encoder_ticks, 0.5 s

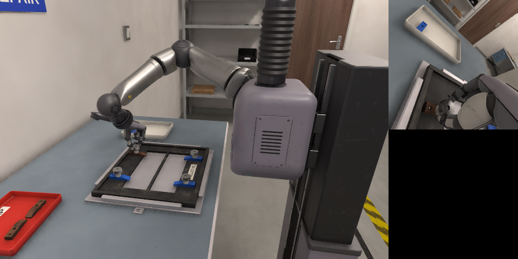R joints 116 31 49 96 105 99 -11, 457 -184 44, 0 0 -100, -43 -90 0, 11, tips 12 23 104, 12 55 105, 5 38 53, -9 36 47. Torso joints 707. Base. Camera 124 589 458, 15 -91 -40, -99 -16 0
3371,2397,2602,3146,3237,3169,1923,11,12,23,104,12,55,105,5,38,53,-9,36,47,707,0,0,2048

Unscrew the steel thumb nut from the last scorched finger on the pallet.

3513,2562,2500,3479,2796,2913,1401,0,14,38,99,15,36,99,5,38,52,-9,36,47,707,0,0,2048
